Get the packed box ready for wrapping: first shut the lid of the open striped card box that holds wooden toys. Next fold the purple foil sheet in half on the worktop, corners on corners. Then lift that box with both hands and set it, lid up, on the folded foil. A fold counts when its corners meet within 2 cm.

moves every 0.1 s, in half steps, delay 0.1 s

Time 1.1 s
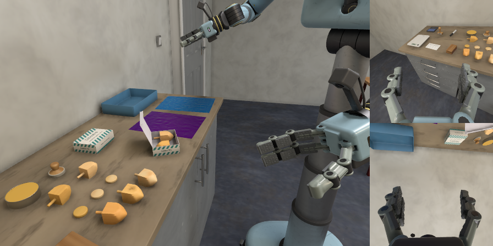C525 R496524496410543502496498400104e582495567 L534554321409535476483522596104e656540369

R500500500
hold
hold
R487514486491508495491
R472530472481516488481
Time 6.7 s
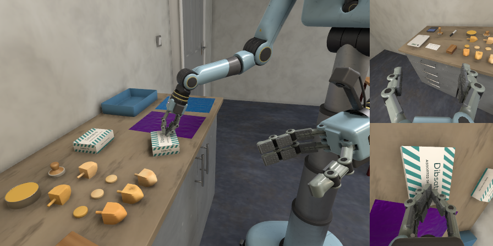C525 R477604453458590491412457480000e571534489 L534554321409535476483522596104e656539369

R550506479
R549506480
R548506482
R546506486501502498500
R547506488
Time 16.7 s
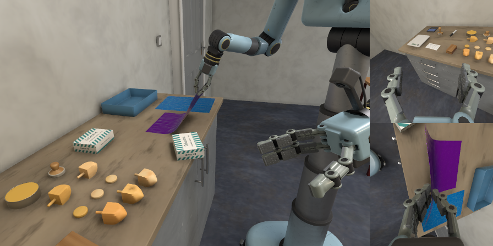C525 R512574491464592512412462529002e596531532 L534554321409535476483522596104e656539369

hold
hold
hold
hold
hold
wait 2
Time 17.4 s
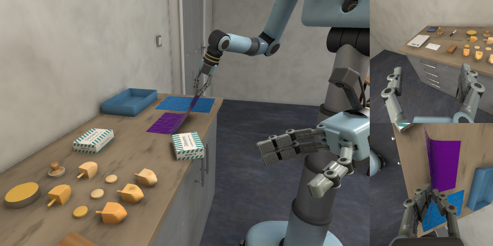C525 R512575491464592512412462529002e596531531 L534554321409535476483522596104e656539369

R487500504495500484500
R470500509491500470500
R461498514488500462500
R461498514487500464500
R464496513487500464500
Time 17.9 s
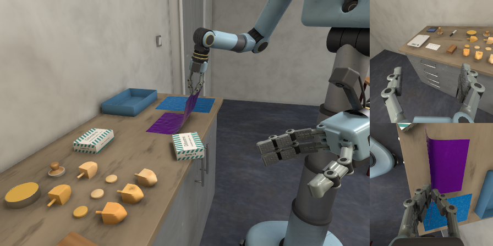C525 R506575493484599505406483530002e583528534 L534554321409535476483522596104e656539369

R466496514488500467500
R462498512492500473500
R459500514494500481500
R457502514495500484500
R460502513496500487500
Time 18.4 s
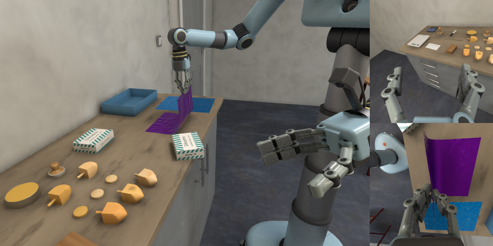C525 R495575496510599497405510530002e565522529 L534554321409535476483522596104e656539369

R476502508497500492500
hold
hold
hold
hold
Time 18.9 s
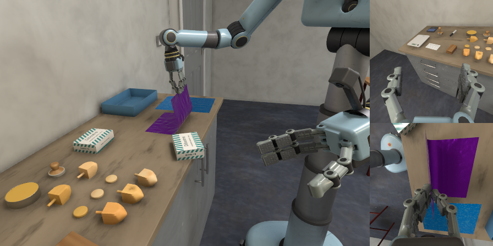C525 R491575498515599495406516530002e558520525 L534554321409535476483522596104e656539369

hold
hold
hold
R480504508501502498500
R459510514499502497500
R450520514499500497500
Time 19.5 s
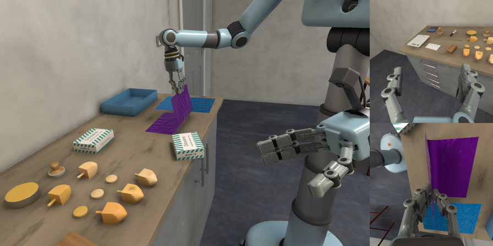C525 R490576498515599495406516531002e557520524 L534554321409535476483522596104e656539369

R452526513
R458530516
R460534515
R464540513502500505500
R468544510503500511500
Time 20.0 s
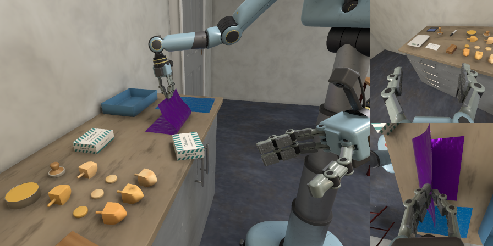C525 R477583502517598494406518530002e545514514 L534554321409535476483522596104e656539369

R473548508506500514500
R477550509507500517500
R477552509506500519500
R480550508506498519500
R487532504
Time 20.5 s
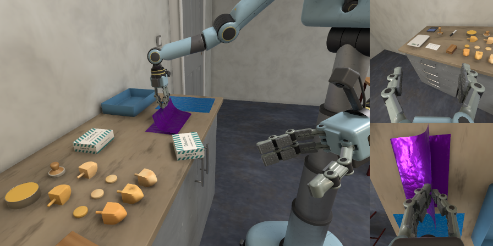C525 R469598505504600499405504531002e542512507 L534554321409535476483522596104e656539369

R496512503502500505500
hold
R502498501
hold
hold
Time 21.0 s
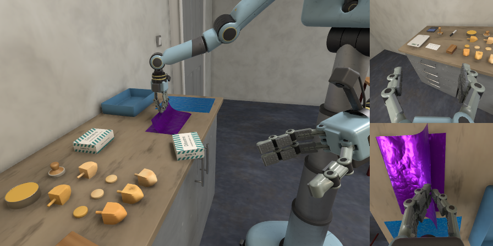C525 R468600505500600500405500530002e542513507 L534554321409535476483522596104e656539369

hold
hold
hold
hold
hold
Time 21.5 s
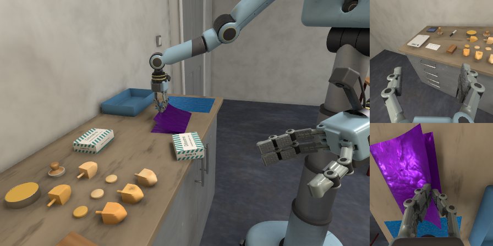C525 R468600505500600500405500531002e542513507 L534554321409535476483522596104e656539369

hold
R497500501500500500512
R496498503500500500527
R495496502
R495496502500500500530
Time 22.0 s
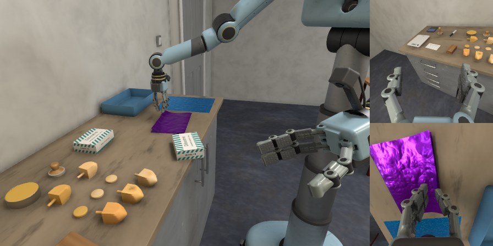C525 R468600505500600500405500531022e541512506 L534554321409535476483522596104e656539369

R495498502
R495496502500500500510
R503480499
R511466497503500504490
R522478496507500517500
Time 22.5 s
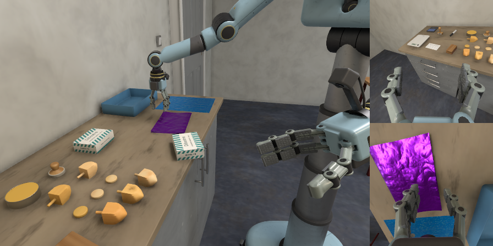C525 R467597505499600500405499531052e540511507 L533554321409535476483522596104e656539369

R526496493509500530480
R531510492511500535500
R531514489510500537486
R532516487512500538500
R529514488511498535500
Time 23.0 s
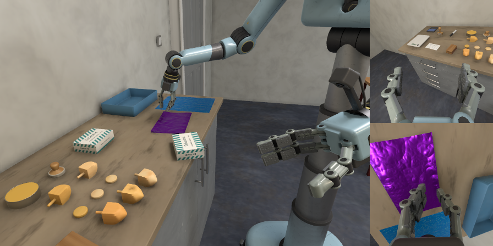C525 R475598503469594510410467529020e567528519 L534554321409535476483522596104e656539369

R517508493507498522500
hold
R500500500
hold
R504504502
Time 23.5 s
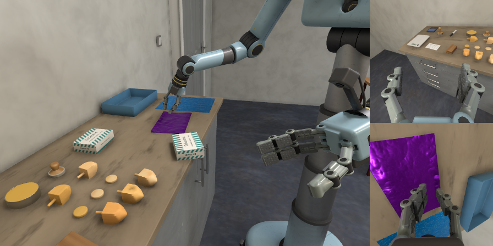C525 R477599502460591513414458528020e573530520 L534554321409535476483522596104e656539369

R515524506500498500500
R528548508500494500500
R528554508500494500500
R520546506500494500500
R512536504
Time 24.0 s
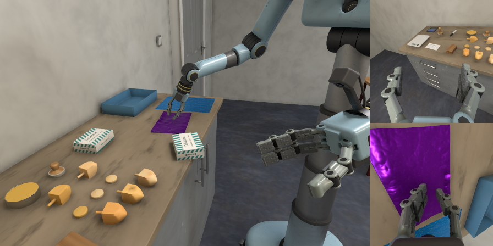C525 R481608504460591512413458525020e576532520 L534554321409535476483522596104e656539369

R505526503
R500514500
hold
hold
hold
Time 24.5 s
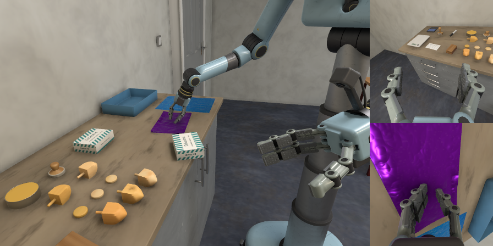C525 R482612504459591511412458523019e577532518 L534554321409535476483522596104e656539369

R476502485499494502500
R450502470499488502500
R437502460500484500500
R439502461500484500500
R442502460500484500500
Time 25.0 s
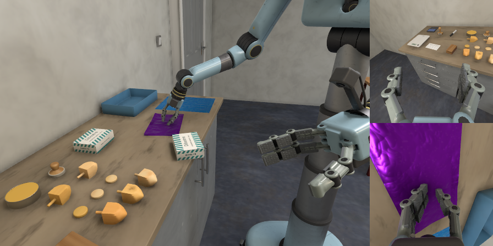C525 R472613498458590507411457516019e569531512 L534554321409535476483522596104e656539370

R446500456499484502500
R452500450501484503500
R455500447501484503500
R457502444500484500500
R460502447500484500500
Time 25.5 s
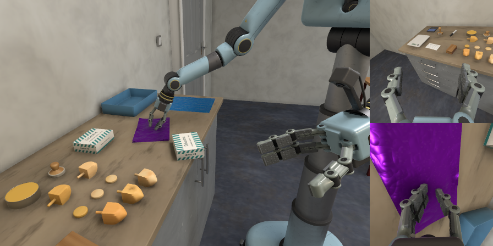C525 R459613485456590501410456502019e554525499 L534554321409535476483522596104e656539370

R476500465
R493500487500496500500
hold
hold
hold
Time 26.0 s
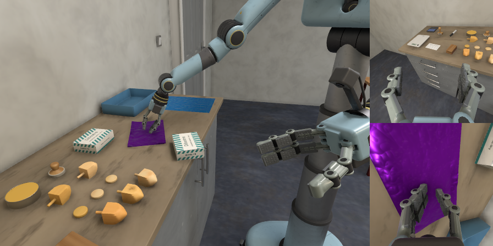C525 R454612479456590498410456496019e545517491 L534554321409535476483522596104e656539370

R509502471499500502500
R518502439500500504500
R523502422500500504500
R523502422500498504500
R522502423
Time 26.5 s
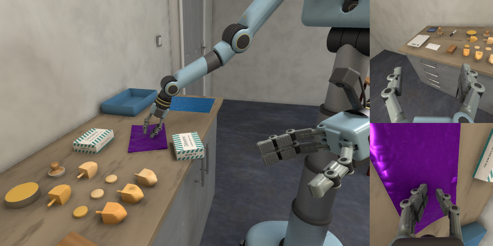C525 R457612467454589498411454496020e549521487 L534554321409535476483522596104e656539369

R521504425501498503500
R521504425500500504500
R521504425500500504500
R520502431498498504500
R517502441
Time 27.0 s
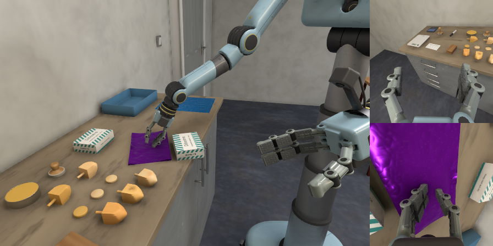C525 R462612447451587497413451494019e553522476 L534554321409535476483522596104e656539370

R515502449499500502500
R514502451
R514502451501500503500
R512502455
R509502473499500502500
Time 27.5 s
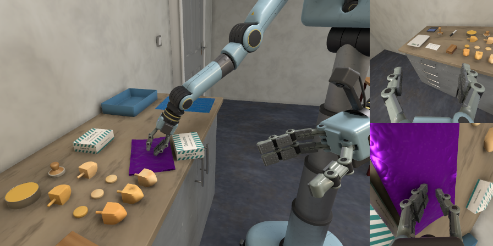C525 R466612433449586497414449493019e553518467 L534554321409535476483522596104e656539370

R504502493
hold
hold
R501486503500502500503 L492488525503514499500
R501468503500502500507 L482476552506530501500
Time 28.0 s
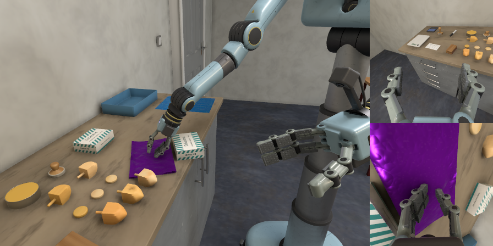C525 R466611430448586496415448494020e554518465 L533554323409536480487521597104e656539369

R504460505498500499500 L478468563508538502500
R507462508497498496509 L479466566508538502500
R510468515495498493500 L480468564506538501500
R514472516489496487511 L478468563506540501500
R520476522485494485500 L478468563508540502500
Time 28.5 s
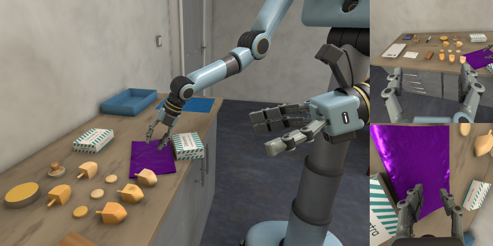C525 R468603432452587493413452494038e561526470 L528547338407535510516515598104e652538367

R524478524483492484511 L480466564508538502500
R526480525483492484500 L482468565508538502500
R524480524484492483512 L482470565508540502500
R524482524486494484500 L481470562508540502500
R523484525485494485511 L481468562508538502500
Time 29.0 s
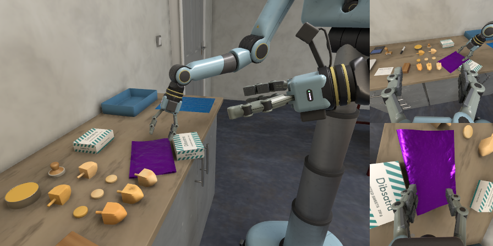C525 R475597438467591476406465494062e565531484 L522538356417531546551508586104e639536365

R527488526484492483500 L482468561506538501500
R526490527484492483509 L484468561507538499500
R526494527484492483500 L482468561507538499500
R526496527483494484508 L482468561508538502500
R528500528483494484500 L485470560508538502500
